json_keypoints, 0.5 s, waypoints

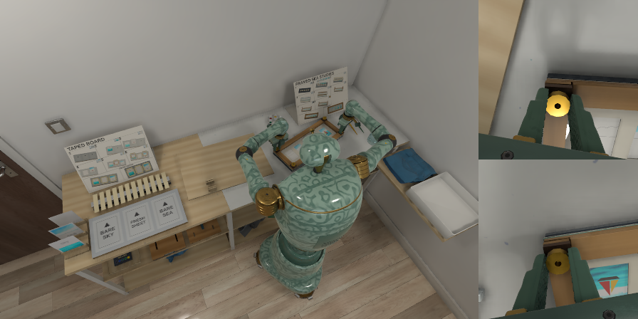R 477 -509 61, -1 0 -100, -33 94 0, 23. L 509 -45 62, 0 1 -100, 10 -100 -1, 23. Base. Camera -355 544 1382, 54 -21 -82, -37 -93 -1
{"right": {"points": [477.9, -508.9, 181.1, 484.3, -529.5, 61.1, 470.0, -488.4, 61.2]}, "left": {"points": [508.8, -46.1, 181.5, 511.4, -66.6, 61.3, 507.2, -23.4, 61.7]}, "base": [0.0, 0.0, 0.000]}

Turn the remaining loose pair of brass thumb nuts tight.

{"right": {"points": [477.6, -508.5, 181.6, 468.8, -515.5, 61.7, 483.7, -502.2, 61.5]}, "left": {"points": [507.6, -46.4, 183.6, 499.3, -50.2, 63.5, 516.7, -40.4, 63.7]}, "base": [-0.2, -0.1, -0.001]}
